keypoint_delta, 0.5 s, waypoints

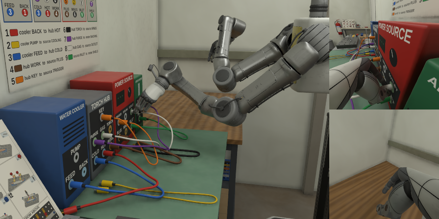R 264 215 1842, -41 91 -12, -21 3 98, 18, tips 15 27 134, 16 75 136, 7 47 80, -11 43 71. L -121 376 1337, -57 81 14, 22 -2 98, 0, tips 17 -41 134, 17 -66 135, 7 -49 68, -11 -47 60. Base. Camera 507, 0 27 96, 100 0 0

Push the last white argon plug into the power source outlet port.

R500500500499500500499500500t500500500i500500500m500500500r500500500 L499500500503500509499501490t499509500i500493500m500501502r500501502 B500500500
